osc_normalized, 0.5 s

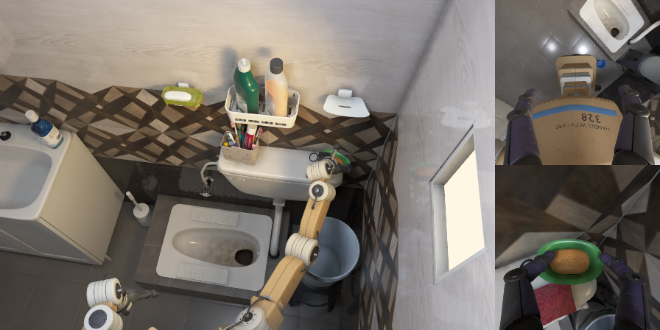R 352 -903 951, 20 -67 -72, -95 -32 3, 71, tips 0 -44 146, 0 43 146. L 282 -25 1120, 0 0 -100, 0 -100 0, 126, tips 0 75 146, 0 -74 147. Camera -115 -240 2379, 41 -23 -88, -58 -81 -6

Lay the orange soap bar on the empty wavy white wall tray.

[0.004, 0.006, -0.104, -0.023, 0.100, -0.027, -0.13, 0.000, 0.000, 0.000, 0.000, 0.000, 0.000, -0.001, 0.003, 0.000, 0.000, 0.000, 0.000, -1.00, 0.000, 0.000, 0.000, 0.000, 0.000, 0.000]
